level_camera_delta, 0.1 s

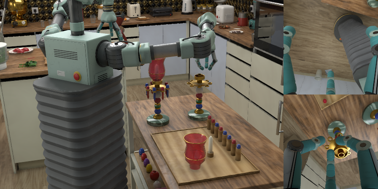R 315 556 1901, 1 100 1, -73 0 68, 26, tips 0 -21 146, 17 10 146, -19 11 145. L -201 434 2173, 0 100 0, 83 0 -55, 142, tips 0 82 147, 71 -41 147, -71 -41 147. Base. Camera 883, -1 34 94, 100 4 0

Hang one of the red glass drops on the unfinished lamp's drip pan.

R508527456500480501486t500501500i498498500m502499500 L500500500 B500500500
